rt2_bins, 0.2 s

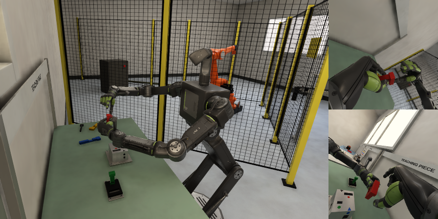R 557 -194 257, 22 67 -71, 30 65 70, 51, tips 15 1 124, 16 91 125, 6 44 74, -10 40 66, -22 39 60. L 573 -137 220, -36 -93 8, -93 36 7, 3, tips 15 -33 124, 16 -56 126, 6 -45 63, -10 -43 56, -22 -42 51. Base. Camera 690 973 680, -37 -87 -33, -92 38 5

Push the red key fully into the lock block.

0 127 133 126 107 133 124 137 128 130 128 128 125 128 128 128 128 128 128 128 128 128 128 128 128 128 128 128 128 255 128 128 128 128 128 128 128 128 128 128 128 128 128 128 128 128 128 128
